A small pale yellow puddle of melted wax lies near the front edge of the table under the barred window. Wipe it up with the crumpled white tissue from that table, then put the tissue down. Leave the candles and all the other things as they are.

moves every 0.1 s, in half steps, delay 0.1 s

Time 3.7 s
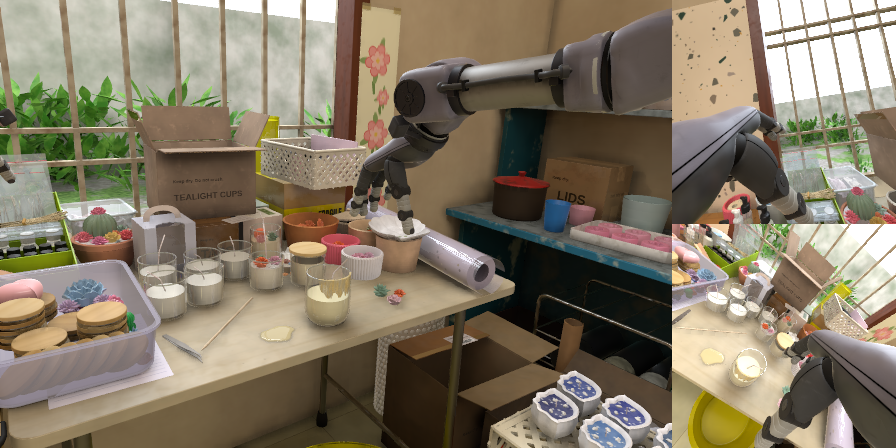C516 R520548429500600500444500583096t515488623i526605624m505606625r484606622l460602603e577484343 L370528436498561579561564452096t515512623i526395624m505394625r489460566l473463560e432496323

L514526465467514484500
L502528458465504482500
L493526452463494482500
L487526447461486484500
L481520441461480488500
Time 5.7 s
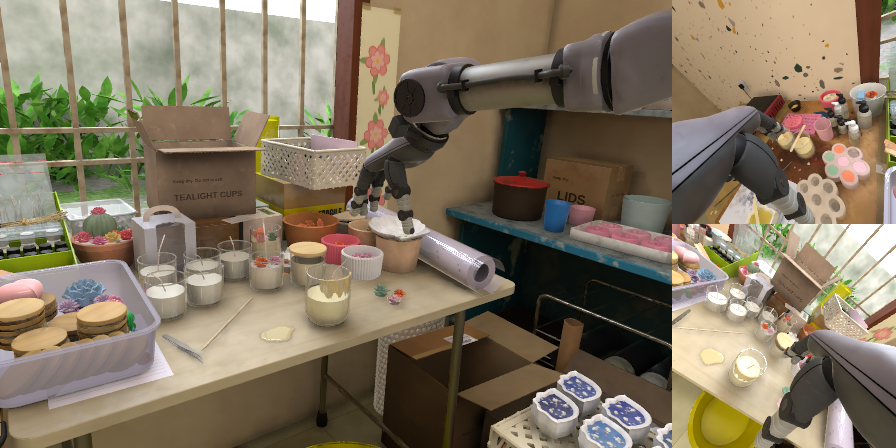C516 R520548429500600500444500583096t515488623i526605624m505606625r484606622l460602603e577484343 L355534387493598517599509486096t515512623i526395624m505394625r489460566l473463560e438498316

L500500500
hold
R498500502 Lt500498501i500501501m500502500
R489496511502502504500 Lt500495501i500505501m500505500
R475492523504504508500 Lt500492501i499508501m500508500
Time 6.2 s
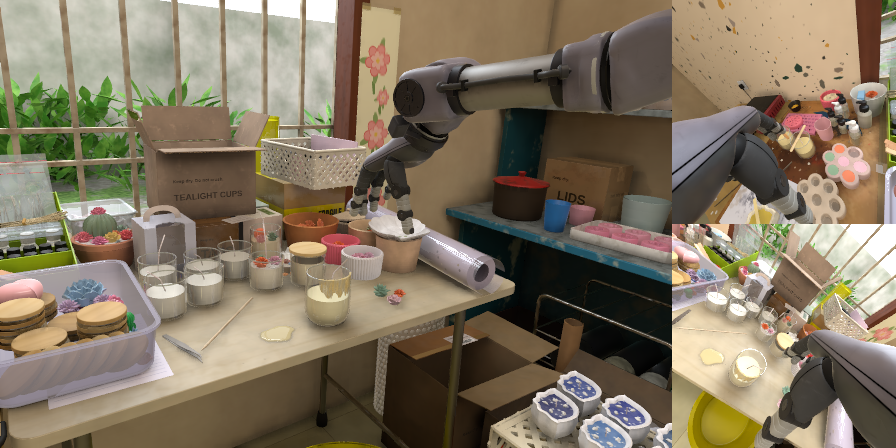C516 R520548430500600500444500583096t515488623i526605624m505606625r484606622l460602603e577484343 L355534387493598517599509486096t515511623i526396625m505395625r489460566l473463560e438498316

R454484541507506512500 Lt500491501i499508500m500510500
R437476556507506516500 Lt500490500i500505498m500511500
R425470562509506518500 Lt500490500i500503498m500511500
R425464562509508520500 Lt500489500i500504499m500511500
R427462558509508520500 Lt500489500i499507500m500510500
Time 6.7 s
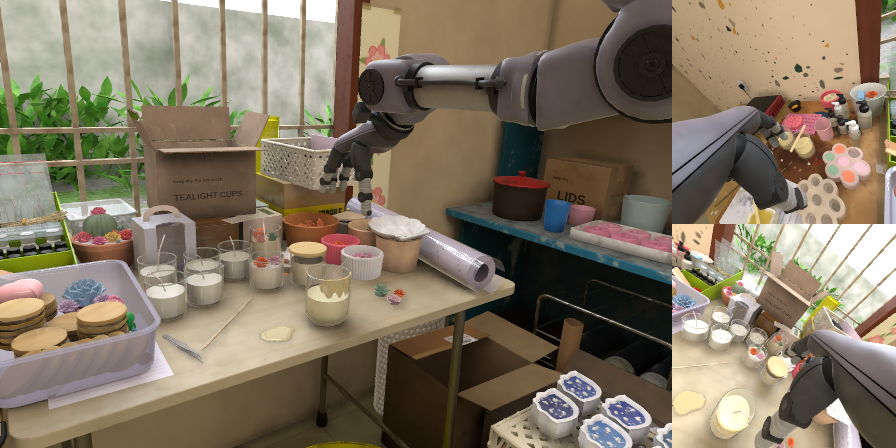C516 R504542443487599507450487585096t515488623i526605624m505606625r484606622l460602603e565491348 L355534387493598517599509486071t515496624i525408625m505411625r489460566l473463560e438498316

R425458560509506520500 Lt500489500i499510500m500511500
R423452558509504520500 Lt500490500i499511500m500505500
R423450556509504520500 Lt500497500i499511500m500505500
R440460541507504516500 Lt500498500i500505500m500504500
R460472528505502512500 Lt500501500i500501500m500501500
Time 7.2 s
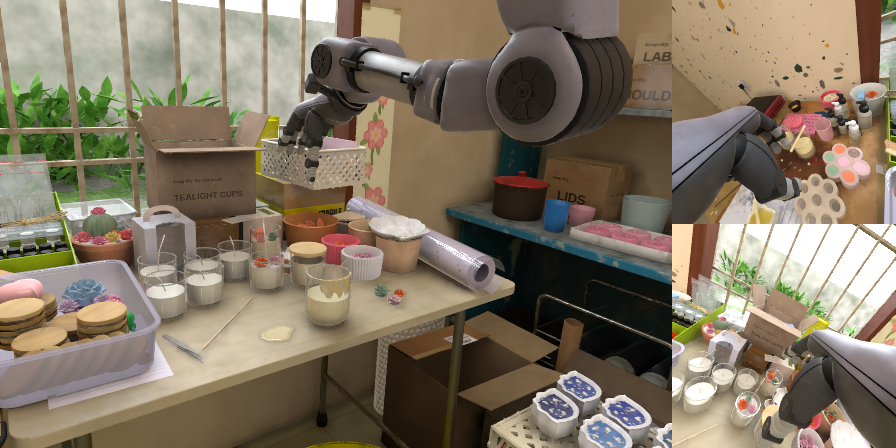C516 R483530458470594515458473586096t515488623i526605624m505606625r484606622l460602603e547498357 L355534387493598517599509486044t515483625i523424625m505423625r489460566l473463560e438498316

R483486513 Lt500492499i500503500m500504499r500500499l500500499
Lt500499500i500502500m500501500r500499500
Lt500498500i500502500m500502500
Lt500502500m500499500
R500500500 B500499500
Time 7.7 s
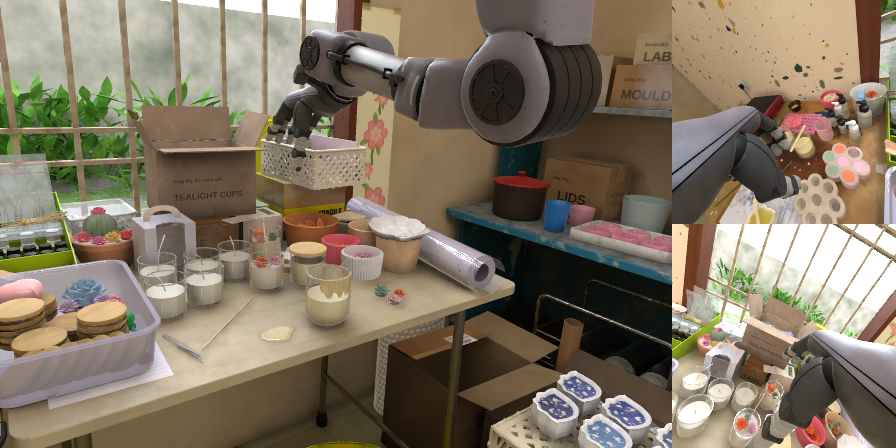C516 R480528460467593516459470586096t515488623i526605624m505606625r484606622l460602603e542499360 L355534387493598517599509486039t515480624i523426625m505426625r489459566l473463559e438498316

Lr500501500 B500493496
B500481488
B500466480
B501454473
B502445468
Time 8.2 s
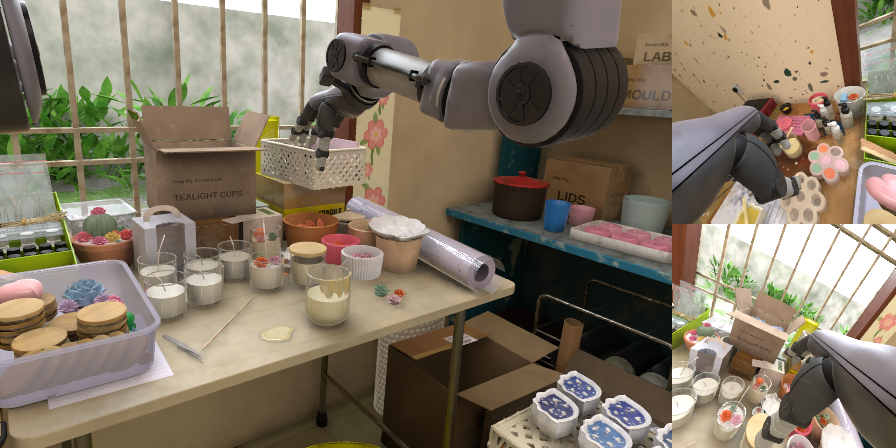C516 R494528466467593518463470588096t515488623i526605624m505606625r484606622l460602603e550499362 L366534398494598517598509482040t515481624i523426625m505426625r489460566l473463559e444498322

B503439464
B503437463
B503441465
B503446468
B503453472
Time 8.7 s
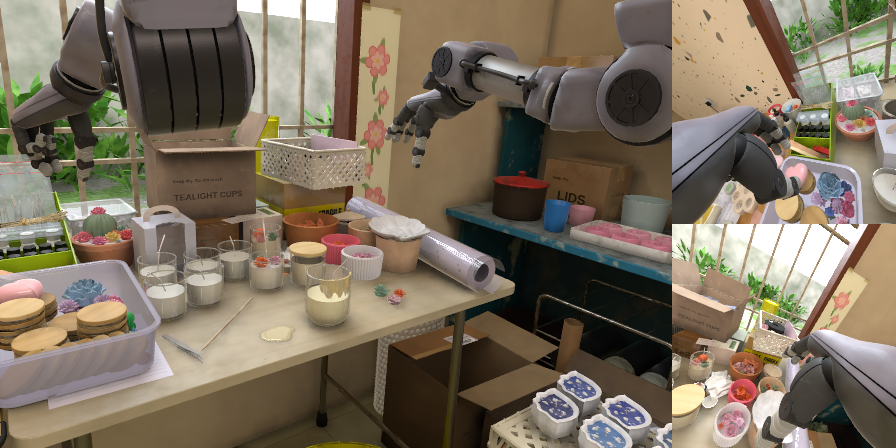C516 R539528483470593522474470592096t515488623i526605624m505606625r484606622l460602603e581499372 L404534432496598517595509469040t515481624i523426625m505426625r489460566l473463559e470498345

B503465479
B502479487
B501491494
B502492494
B506482488
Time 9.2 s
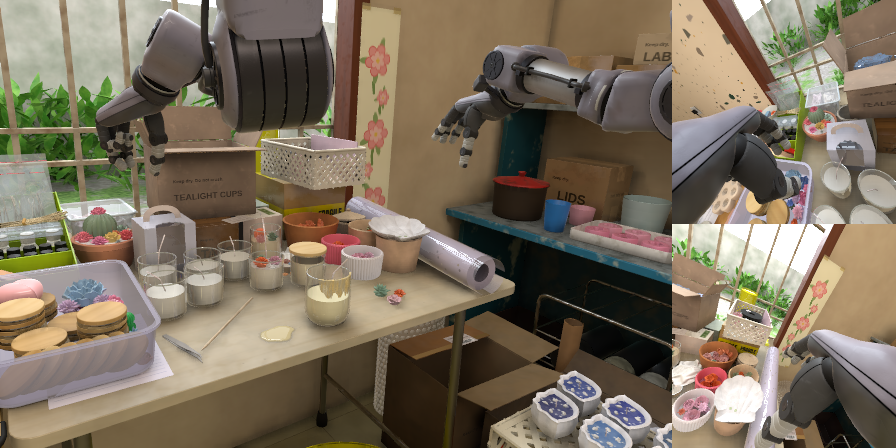C516 R559528488471593523480470593096t515488623i526605624m505606625r484606622l460602603e597499376 L422534446497598518593509464040t515481624i523426625m505426625r489460566l473463559e485498357

B510467480
B514455473
B516445467
B517441465
B518439463
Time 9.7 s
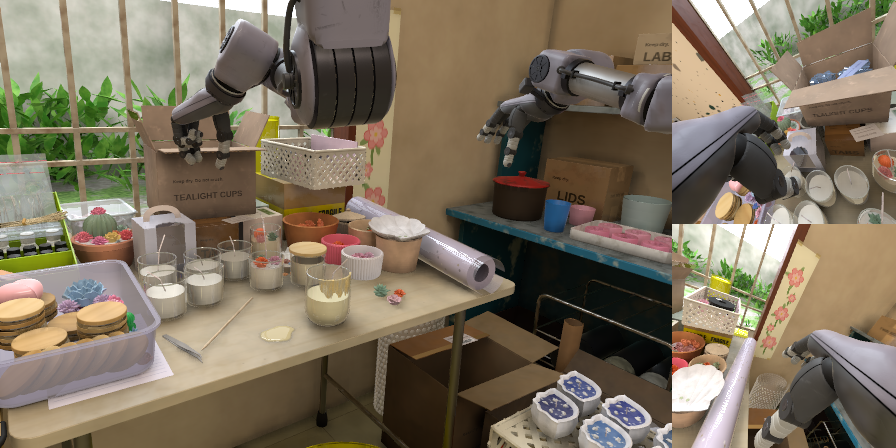C516 R589528499473593526488470595096t515488623i526605624m505606625r484606622l460602603e614499383 L448534469499598518589509455040t515481624i523426625m505426625r489460566l473463559e501498372

B517443465
B516449468
B513457473
B510468480
B506481488
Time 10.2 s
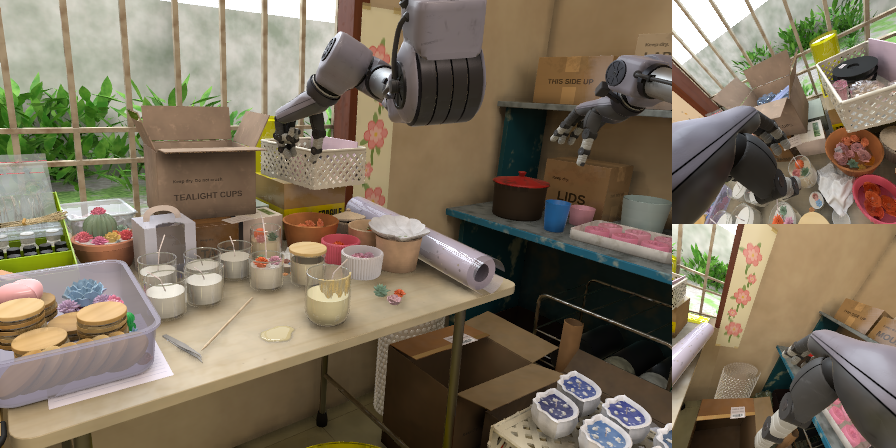C516 R631527509477593529500470595096t515488623i526605624m505606625r484606622l460602603e643499391 L487534496501598518583509445040t515481624i523426625m505426625r489460566l473463559e529498395

hold
hold
B500500500
R502506500e500506500 L502506500e500506500
R504518502e502520500 L504520502e502520500
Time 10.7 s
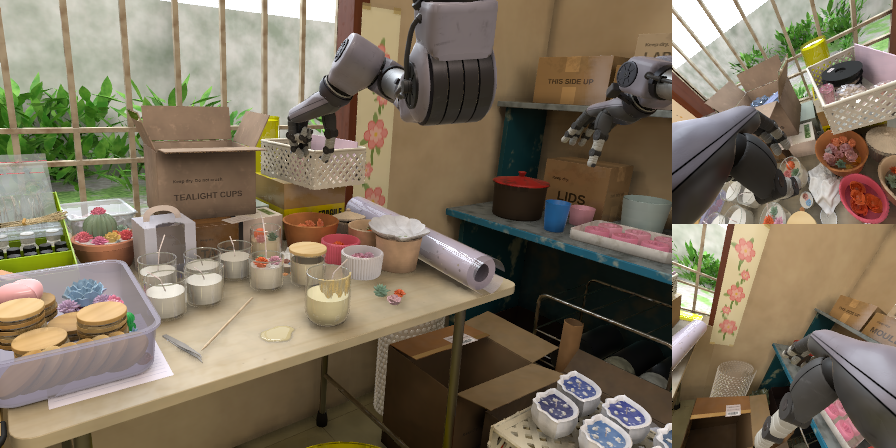C516 R635528509477593529501470595096t515488623i526605624m505606625r484606622l460602603e647499392 L491534498501598518582509444040t515481624i523426625m505426625r489460566l473463559e534498398

R500536500e500534500 L500538500e500534500
R498550498e500542500 L498548498e500542500
R500550500e500542500 L500550500e500542500
R500544500e500542500 L500546500e500542500
R500540500e500542500 L500540500e500542500
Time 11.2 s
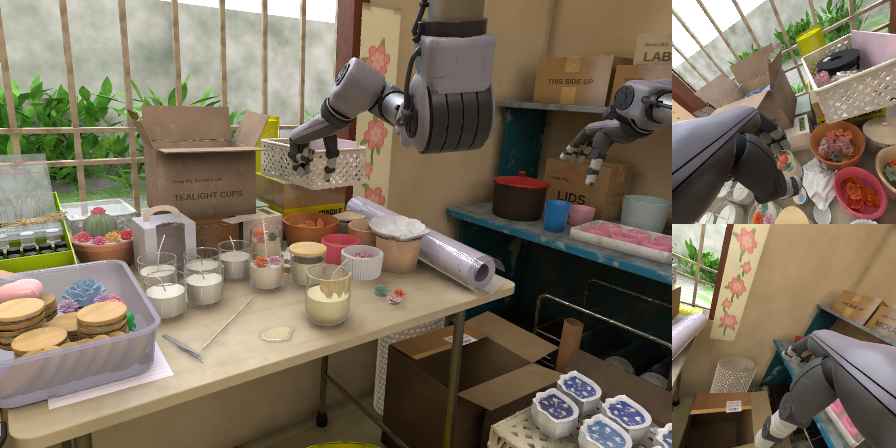C516 R636539509477593529501470595096t515488623i526605624m505606625r484606622l460602603e648507391 L492545499502598518582509444040t515481624i523426625m505426625r489460566l473463559e534507398

R500530500e502542502 L500530500e502542502
R500516500e502526502 L500516500e502526502
hold
hold
hold
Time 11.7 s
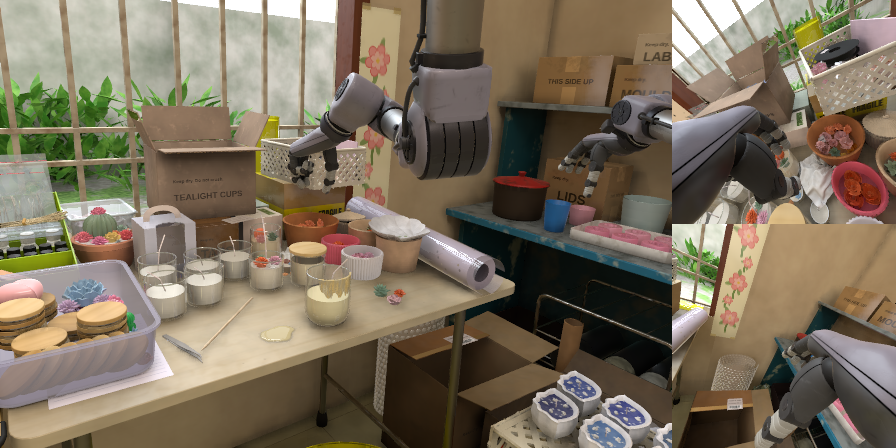C516 R636544510477593529501470595096t515488623i526605624m505606625r484606622l460602603e648516392 L492550499502598518582509444040t515481624i523426625m505426625r489460566l473463559e534515398

hold
L498508504500498500500
L495520510500496500500
L491536519500494500500
L487552525500490500500
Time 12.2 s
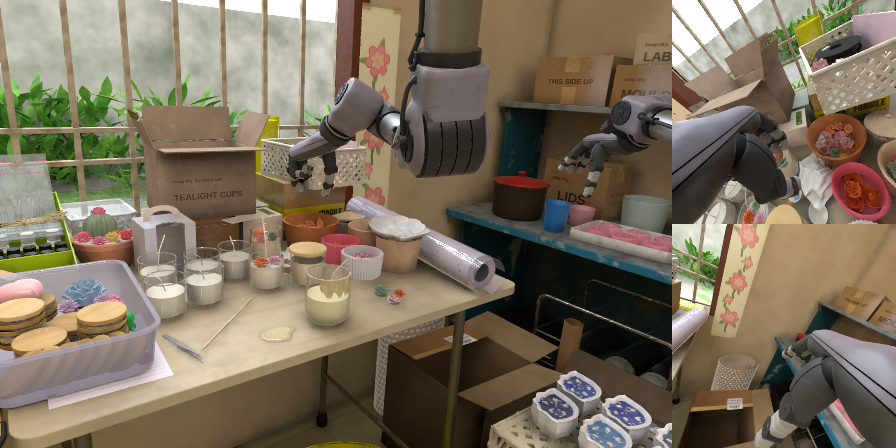C516 R636544509477593529501470595096t515488623i526605624m505606625r484606622l460602603e648515392 L491553500501598518583509445040t515481624i523426625m505426625r489460566l473463559e534514399

L486564531500488500500
L486572535500488500500
L486574531500488500500
L489570523500490500500
L495568512
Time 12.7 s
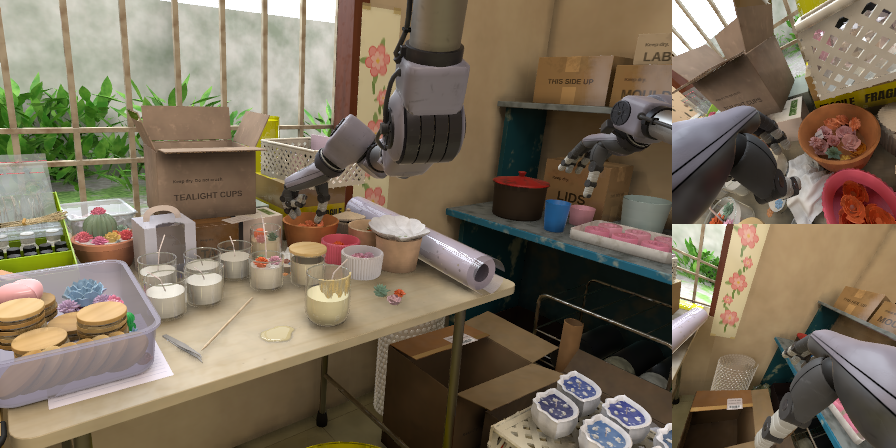C516 R636544510477593529501470595096t515488623i526605624m505606625r484606622l460602603e647515392 L487571508500598517589508455040t515481624i523426625m505426625r489460566l473463559e529512409

L498564504
L500556500
L500546500
L500538500
L498532500
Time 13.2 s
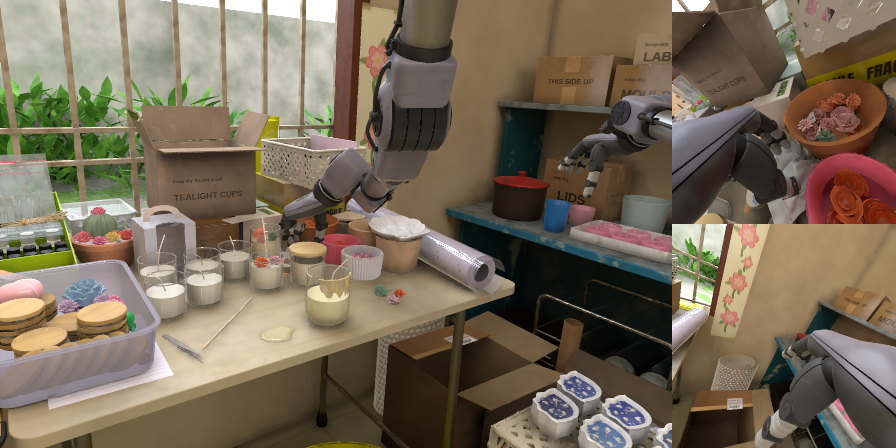C516 R636544509477593529501470595096t515488623i526605624m505606625r484606622l460602603e648515392 L487586509499598517589508456040t515481624i523426625m505426625r489460566l473463559e526509417

L498528500
L500520502
L502512500
hold
hold
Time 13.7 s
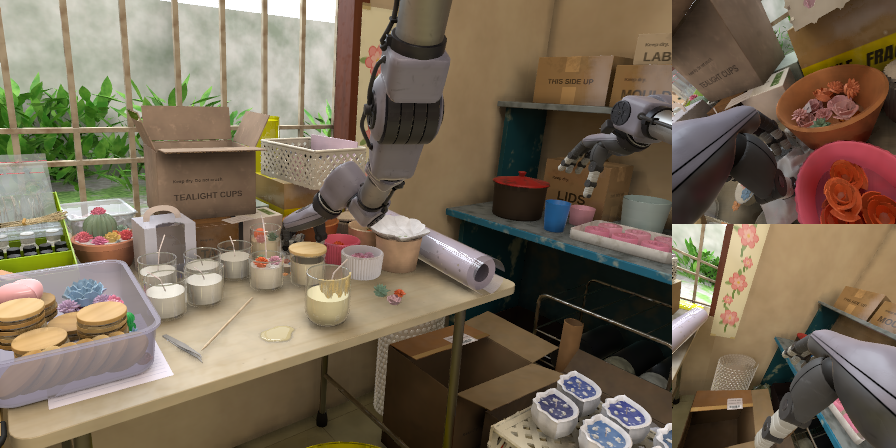C516 R636544510477593529501470595096t515488623i526605624m505606625r484606622l460602603e648515392 L487592509499598517589509456040t515481624i523426625m505426625r489460566l473463559e524507421

hold
Lt500497500i500504500m500503500
Lt500495500i500505500m500504500
Li500505500m500504500
Lt500496500i500505500m500504500
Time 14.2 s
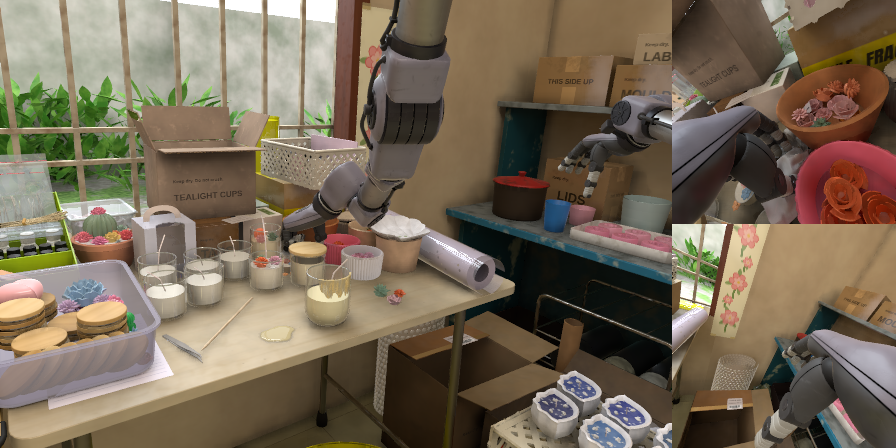C516 R636544509477593529501470595096t515488623i526605624m505606625r484606622l460602603e648515392 L487592509499598517589509456033t515477624i523430625m505429625r489460566l473463559e524507421

Lt500497500i500505500m500504500
Lt500497500i499505500m500504500
Lt500496500i499505500m500504500
Lt500496500i499506500m500504500
Lt500496500i499506500m500504500
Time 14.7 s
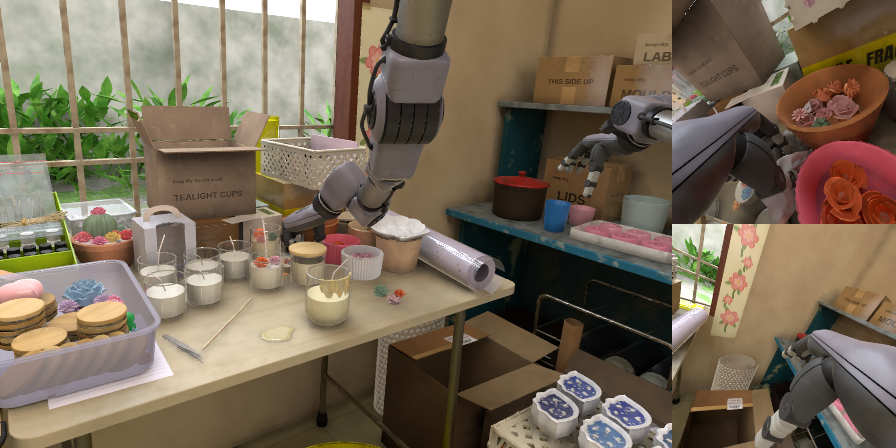C516 R636544509477593529501470595096t515488623i526605624m505606625r484606622l460602603e648515392 L487592509499598517589509456021t515472624i522438626m505435625r489460566l473463559e524507421

Lt500496500i499506499m500504500
Lt500496500i499506499m500504500
Lt500496500i500505500m500504500
Lt500496500i500504500m500504500
Lt500496500i500504500m500504500
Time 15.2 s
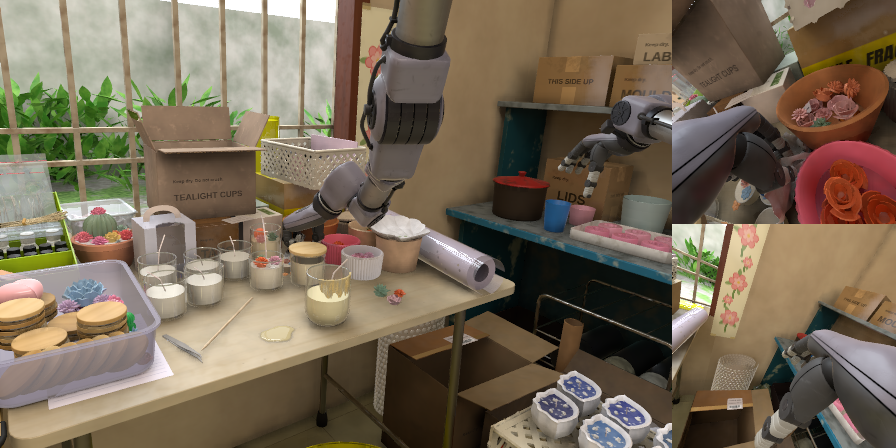C516 R636544509477593529501470595096t515488623i526605624m505606625r484606622l460602603e648515392 L487592509499598517589509456007t515466624i521446625m505441625r489460566l473463559e524507421

Lt500496500i500505499m500504500
Lt500496500m500504500
Lt500495500i500504499m500505500
Lt500494500m500505500
Lt500493499m500505500
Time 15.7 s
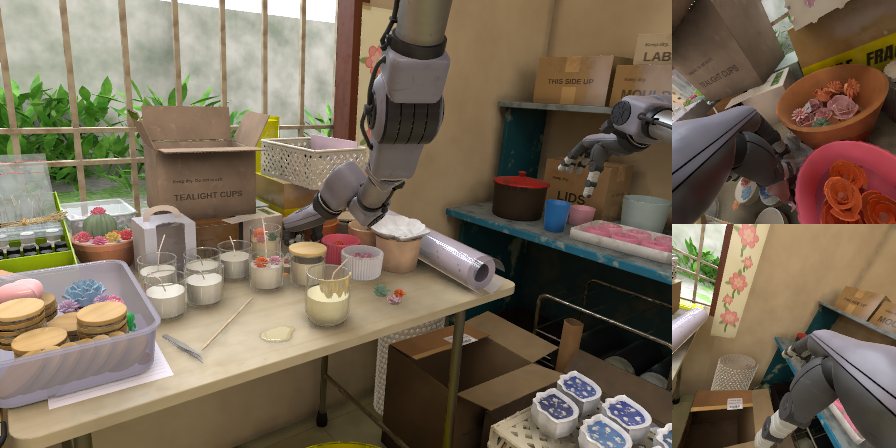C516 R636544509477593529501470595096t515488623i526605624m505606625r484606622l460602603e648515392 L487592509499598517589509456000t515463625i521449626m505448625r489460566l473463559e524507421

Lt500492499m500505500
Lt500493498i500504499m500501499
Lt501486495i499507497m500504497r500499498l500499499
Lt502479492i499511496m500508495r500500497l500500497
Lt502478491i499512495m500509495r500500497
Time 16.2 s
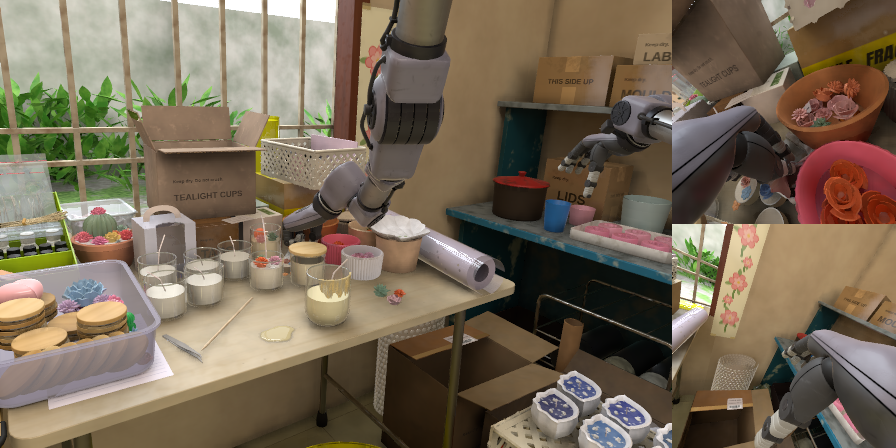C516 R636544509477593529501470595096t515488623i526605624m505606625r484606622l460602603e648515392 L487592509499598517589509456000t515461625i521448626m505450625r489460565l473462558e524507421

Lt502479492r500500497l500500498
Lr500500497l500500498
Lr500500497l500500498
Lr500500497l500500498
Lr500499497l500499498
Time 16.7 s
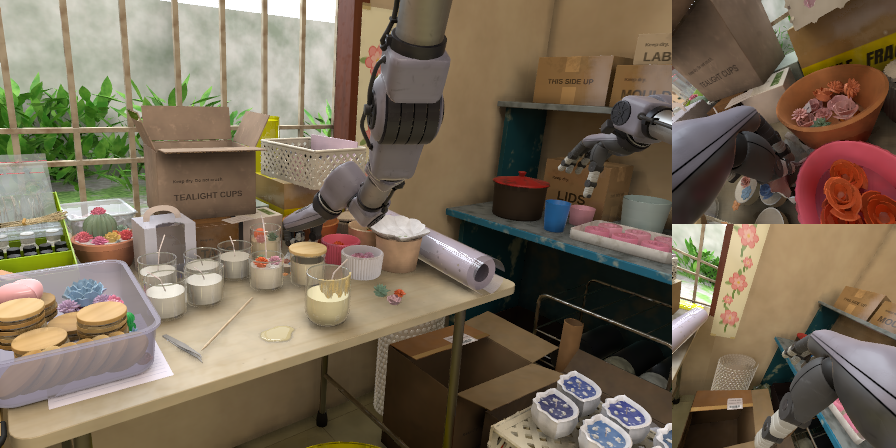C516 R636544509477593529501470595096t515488623i526605624m505606625r484606622l460602603e648515392 L487592509499598517589509456000t515460625i521448626m505450625r489460560l473462555e524507421

Ll500499498
Lr500499498l500499498
L500494500r500499498
L500486500l500499499
L500470500r500499499
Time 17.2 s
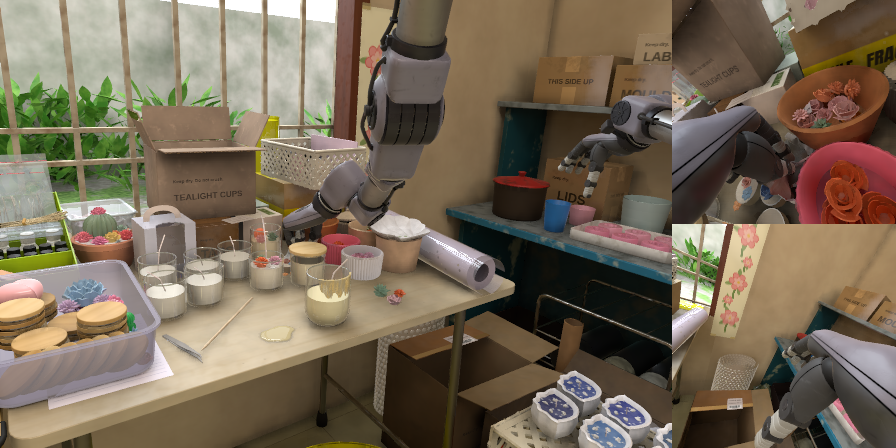C516 R636544510477593529501470595096t515488623i526605624m505606625r484606622l460602603e648515392 L487591509499598517589508456000t515460625i521448626m505450625r488458556l473461552e524507420

L500454500l500499499
L500446498r500499500
L500442496
L501436490500504500500
L505432480498508496500
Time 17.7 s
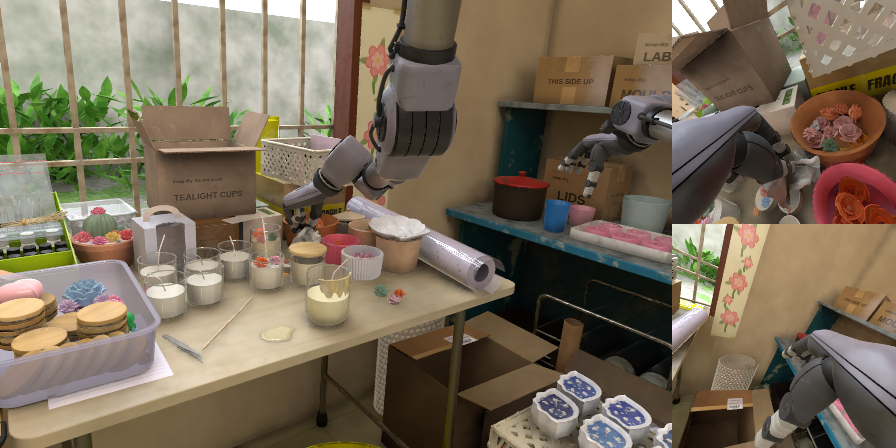C516 R636544510477593529501470595096t515488623i526605624m505606625r484606622l460602603e648515392 L487578509500598518589508455000t515460625i521448626m505450625r488457556l472460551e527510414

L506430468496512494500
L506428460496516494500
L506434458496516494500
R500500500 L506446464496514494500
L505462476496510494500
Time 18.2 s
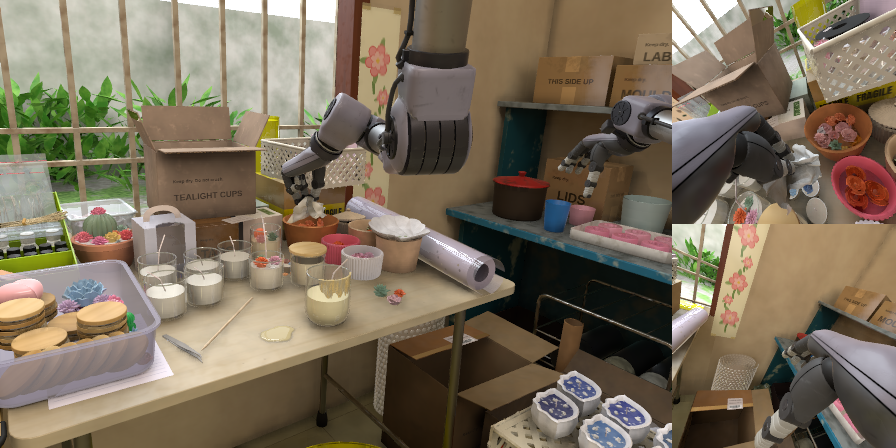C516 R636544509477593529501470595096t515488623i526605624m505606625r484606622l460602603e648515392 L489560499506599515583503445000t515460625i521448626m505450625r488457556l472460551e529514401

L503472484498506496500
L502486492498504498500
L500496496
hold
hold
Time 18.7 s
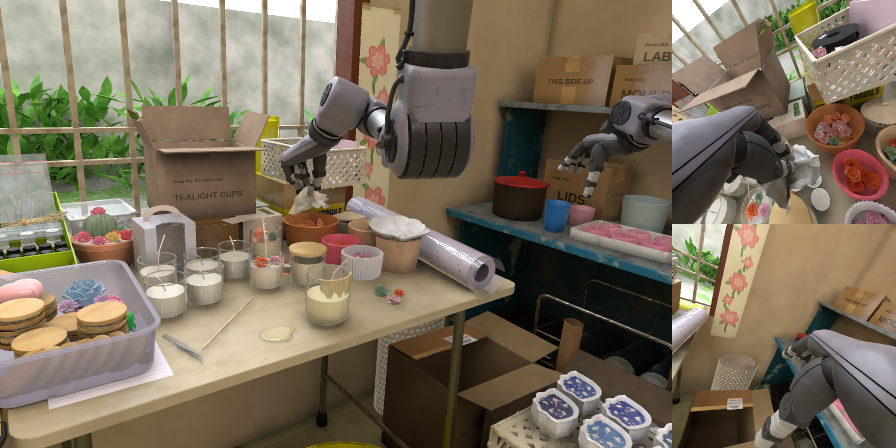C516 R636544510477593529501470595096t515488623i526605624m505606625r484606622l460602603e648515392 L490554496509599513581500441000t515460625i521448626m505450625r488457556l472460551e529515397

hold
hold
hold
hold
hold
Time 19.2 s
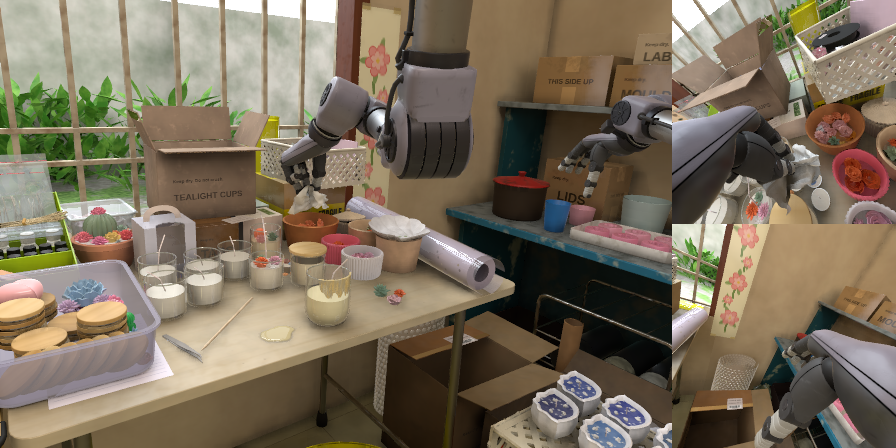C516 R636544510477593529501470595096t515488623i526605624m505606625r484606622l460602603e648515392 L489555496509599513581500441000t515460625i521448626m505450625r488457556l472460551e528515397

hold
hold
hold
hold
hold
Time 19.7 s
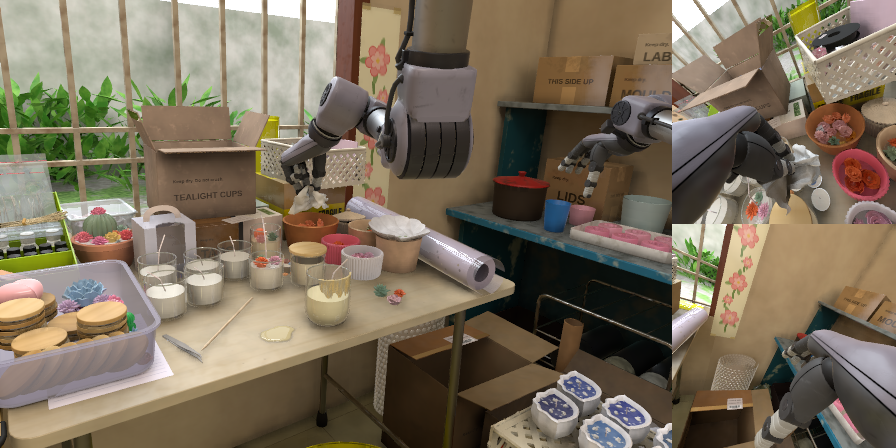C516 R636544510477593529501470595096t515488623i526605624m505606625r484606622l460602603e648515392 L489555496509599513581500441000t515460625i521448626m505450625r488457556l472460551e528515397

hold
hold
hold
hold
hold
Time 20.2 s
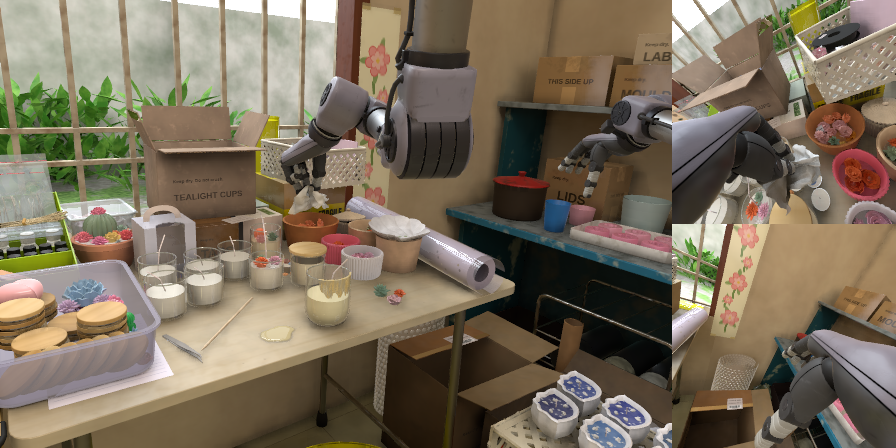C516 R636544510477593529501470595096t515488623i526605624m505606625r484606622l460602603e648515392 L489555496509599513581500441000t515460625i521448626m505450625r488457556l472460551e528515397

hold
hold
hold
hold
hold
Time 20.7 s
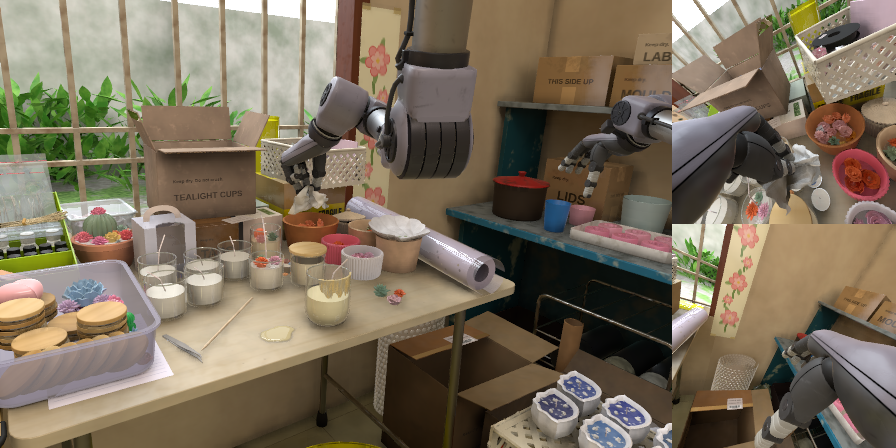C516 R636544510477593529501470595096t515488623i526605624m505606625r484606622l460602603e648515392 L489555496509599513581500441000t515460625i521448626m505450625r488457556l472460551e528515397

hold
hold
hold
hold
hold
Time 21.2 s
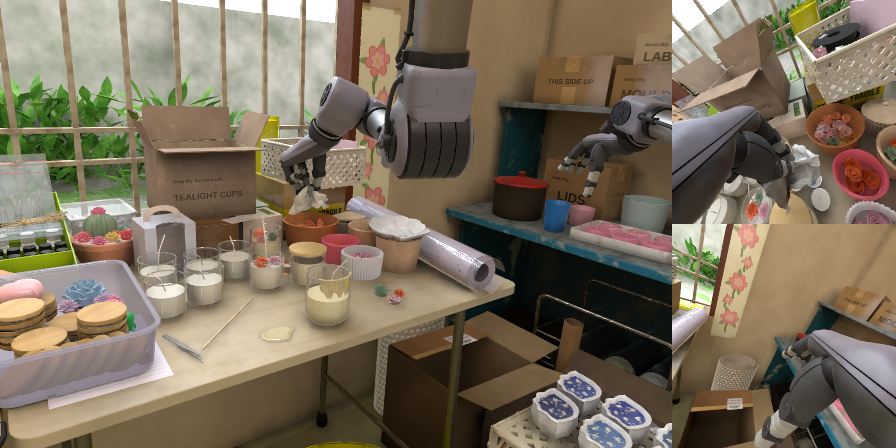C516 R636544510477593529501470595096t515488623i526605624m505606625r484606622l460602603e648515392 L489555496509599513581500441000t515460625i521448626m505450625r488457556l472460551e528515397

hold
hold
hold
hold
hold
